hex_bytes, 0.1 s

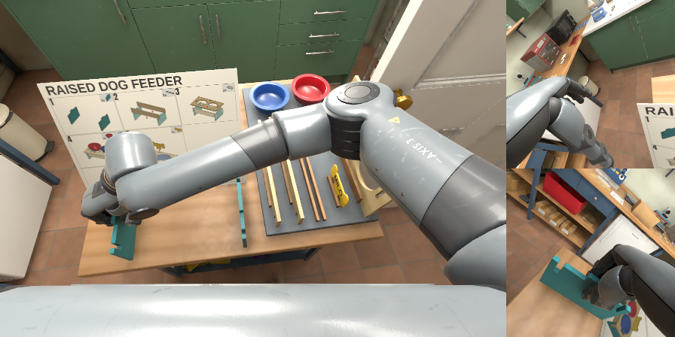R -294 532 181, 1 100 -2, -99 1 -13, 2, tips 17 38 123, 24 57 125, 6 57 124, -13 38 59. L -501 292 351, 0 100 0, 70 0 -71, 96, tips 17 13 122, 29 -106 123, 6 -107 125, -18 -107 121. Base. Head 0 60. Camera 625, 0 86 50, 100 0 0

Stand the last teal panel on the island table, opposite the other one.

800800800800800800FFF800800800800800800800800800800800800800800800800800800000800800800800800800800800800800800800800800800800800
